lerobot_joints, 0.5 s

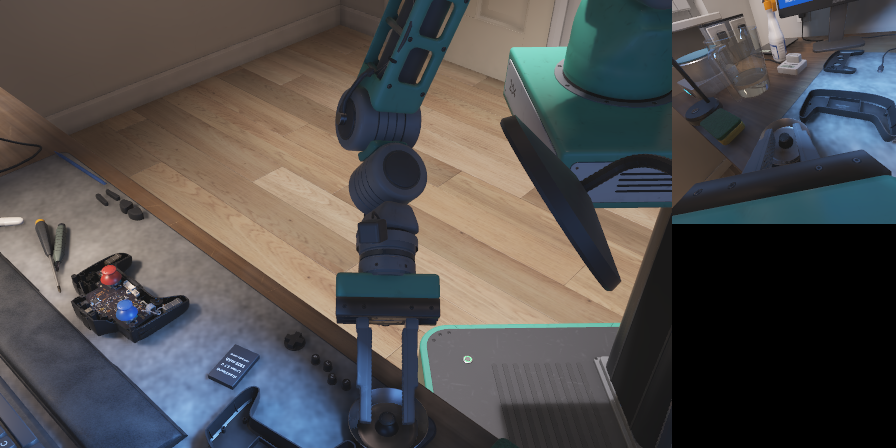R joints -19 28 59 77 -53 -10 115, 387 397 29, 4 85 -53, 100 -5 0, 32. Torso joints 539. Camera 441 851 630, -1 -79 -61, -100 1 -1
{"j1.pos": -19.1, "j2.pos": 28.3, "j3.pos": 59.3, "j4.pos": 77.2, "j5.pos": -53.1, "j6.pos": -9.5, "j7.pos": 114.9, "grip.pos": 29, "t1.pos": 539.1}

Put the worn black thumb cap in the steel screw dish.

{"j1.pos": -15.1, "j2.pos": 19.3, "j3.pos": 59.3, "j4.pos": 85.1, "j5.pos": -54.4, "j6.pos": -5.7, "j7.pos": 113.5, "grip.pos": 64, "t1.pos": 539.2}
